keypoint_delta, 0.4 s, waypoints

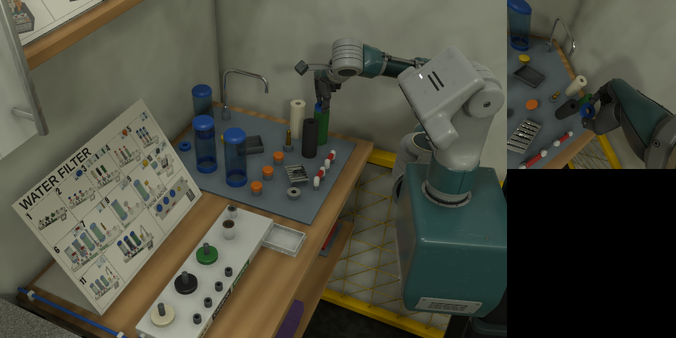R 168 774 1200, -1 100 4, -18 -4 98, 18, tips 16 24 124, 15 68 125, 7 45 63, -10 43 56, -22 41 51. Base. Camera 962, -1 64 77, 100 2 0

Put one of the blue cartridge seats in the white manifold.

R386515400503500516498502482t501514497i502486497m500500500r500500500l500500500
